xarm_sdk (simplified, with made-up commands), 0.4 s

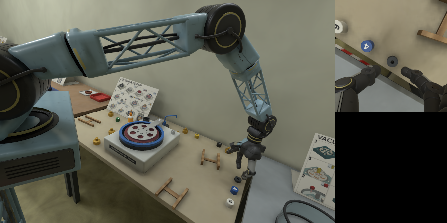R 867 -150 80, 0 -1 -100, 53 85 -1, 44, tips 0 -35 176, 30 124 157, 0 32 178, -30 123 158. Base. Camera 162 -456 630, 52 75 -41, 85 -51 13
arm.set_servo_cartesian([867.0, -150.4, 80.0, -179.5, 0.3, 147.9])
arm.set_gripper_position(244)
arm.move_thumb(0.0, -35.0, 175.8)
arm.move_index(30.3, 124.4, 157.2)
arm.move_middle(0.0, 32.0, 177.7)
arm.move_ring(-30.3, 123.5, 158.2)
base.move(0.0, 0.0, 0.0)

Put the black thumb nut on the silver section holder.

arm.set_servo_cartesian([869.7, -148.5, 64.8, -179.5, 0.5, 147.9])
arm.move_thumb(0.0, -34.9, 175.8)
arm.move_index(30.3, 125.4, 156.7)
arm.move_middle(0.0, 32.0, 177.9)
arm.move_ring(-30.3, 125.7, 156.3)
